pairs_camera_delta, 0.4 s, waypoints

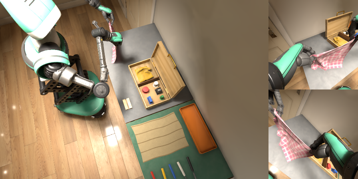R -122 -314 1194, 1 38 93, 86 -48 19, 0, tips 15 39 124, 24 47 125, 6 45 124, -10 43 56, -22 42 51. L -187 -490 1290, 10 79 61, -98 17 -6, 0, tips 18 -54 122, 25 -63 125, 7 -56 123, -10 -43 56, -22 -42 51. Base. Camera 1230, 0 -38 -93

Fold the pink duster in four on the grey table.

R: position x=-30 y=+0 z=-32 rotation rx=-0.5 ry=+0.1 rz=+0.0 thumb thumb_x=+5 thumb_y=+35 thumb_z=-19 index index_x=-6 index_y=-16 index_z=-8 middle middle_x=-2 middle_y=-15 middle_z=-10 ring ring_x=+0 ring_y=+0 ring_z=+0 little little_x=+0 little_y=+0 little_z=+0 | L: position x=-30 y=-1 z=-31 rotation rx=-0.1 ry=-0.4 rz=+0.2 thumb thumb_x=+2 thumb_y=-26 thumb_z=-16 index index_x=-4 index_y=+18 index_z=-6 middle middle_x=-1 middle_y=+12 middle_z=-6 ring ring_x=+0 ring_y=+0 ring_z=+1 little little_x=+1 little_y=+1 little_z=+1 | base forward=+0 left=+0 turn_left=+0.0
